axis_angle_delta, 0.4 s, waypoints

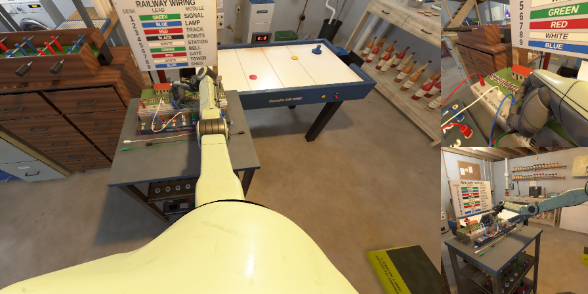R 750 411 76, -40 45 -80, 73 69 2, 0, tips 23 42 128, 24 68 131, 8 55 75, -13 52 67. Base. Camera 100 14 668, 57 12 -81, 20 -98 0

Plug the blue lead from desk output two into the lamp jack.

position: -0.2 0.2 -1.8; rotation: -0.98 -0.16 0.15 0.4; gripper: 0.0; thumb: 0.2 2.0 -1.1; index: 0.4 -1.9 -1.2; middle: 0.0 0.0 0.0; ring: 0.0 0.0 -0.1
base: 0.0 0.0 0.0
